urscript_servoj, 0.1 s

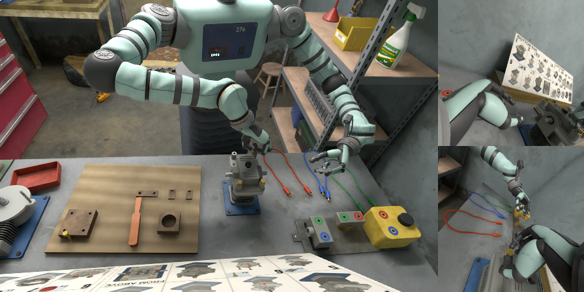R joints 87 51 -82 114 80 -57 54, 453 -22 158, -1 -2 -100, 60 80 -2, 8, tips 15 25 90, 15 54 92, 5 36 61. L joints 34 43 -24 85 131 -50 24, 541 135 157, -20 -95 -26, -98 21 0, 12, tips 13 -22 104, 13 -56 105, 5 -37 62. Torso joints 258. Base. Camera 871 -292 678, -65 24 -72, 29 96 6
servoj([1.5159, 0.8952, -1.4268, 1.9980, 1.3972, -0.9972, 0.9371]) # right
rq_move(231) # right
set_thumb([0.015, 0.025, 0.090]) # right
set_index([0.015, 0.054, 0.092]) # right
set_middle([0.005, 0.036, 0.061]) # right
servoj([0.5859, 0.7578, -0.4272, 1.4860, 2.2782, -0.8762, 0.4143]) # left
rq_move(218) # left
set_thumb([0.013, -0.022, 0.104]) # left
set_index([0.013, -0.056, 0.105]) # left
set_middle([0.005, -0.037, 0.062]) # left
set_torso([0.258])
set_base([0.000, 0.000, 0.0000])

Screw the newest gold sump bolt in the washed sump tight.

servoj([1.4619, 0.8779, -1.3570, 1.8319, 1.8571, -0.9250, 0.0836]) # right
rq_move(228) # right
set_index([0.015, 0.055, 0.092]) # right
set_middle([0.005, 0.037, 0.062]) # right
servoj([0.5856, 0.7544, -0.4273, 1.4807, 2.2793, -0.8784, 0.4106]) # left
rq_move(217) # left
set_index([0.012, -0.056, 0.105]) # left
set_middle([0.005, -0.037, 0.063]) # left
set_torso([0.259])
